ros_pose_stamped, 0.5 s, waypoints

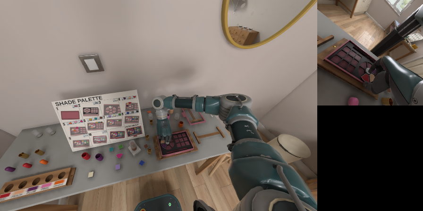R 418 -129 42, 0 1 -100, -100 -1 0, 17, tips 16 24 124, 16 69 125, 6 44 72, -10 40 64, -22 40 58. Base. Camera 132 -21 629, 68 -15 -72, -22 -98 0
pose: {position: {x: 0.4175, y: -0.1295, z: 0.0420}, orientation: {x: -0.712, y: 0.702, z: 0.003, w: 0.005}}
gripper: {position: 0.0170}
thumb: {thumb_x: 0.0155, thumb_y: 0.0245, thumb_z: 0.1243}
index: {index_x: 0.0157, index_y: 0.0692, index_z: 0.1251}
middle: {middle_x: 0.0061, middle_y: 0.0437, middle_z: 0.0720}
ring: {ring_x: -0.0096, ring_y: 0.0404, ring_z: 0.0644}
little: {little_x: -0.0216, little_y: 0.0401, little_z: 0.0583}
base: {forward: 0.0000, left: 0.0000, turn_left: 0.000}

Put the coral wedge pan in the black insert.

pose: {position: {x: 0.4177, y: -0.1297, z: 0.0527}, orientation: {x: -0.708, y: 0.706, z: 0.002, w: 0.005}}
gripper: {position: 0.0171}
thumb: {thumb_x: 0.0154, thumb_y: 0.0252, thumb_z: 0.1242}
index: {index_x: 0.0155, index_y: 0.0694, index_z: 0.1250}
middle: {middle_x: 0.0061, middle_y: 0.0437, middle_z: 0.0736}
ring: {ring_x: -0.0096, ring_y: 0.0405, ring_z: 0.0646}
little: {little_x: -0.0216, little_y: 0.0390, little_z: 0.0591}
base: {forward: -0.0006, left: -0.0003, turn_left: 0.000}
